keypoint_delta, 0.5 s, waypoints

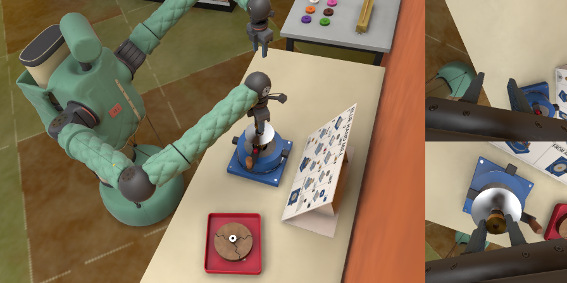R 47 1056 845, 1 100 0, 25 0 -97, 35. L 78 1007 1200, 0 100 0, 60 0 -80, 44. Base. Camera 1288, -10 80 59, 99 12 0

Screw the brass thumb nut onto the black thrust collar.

R500503500516500466483501533 L500500500 B500500500
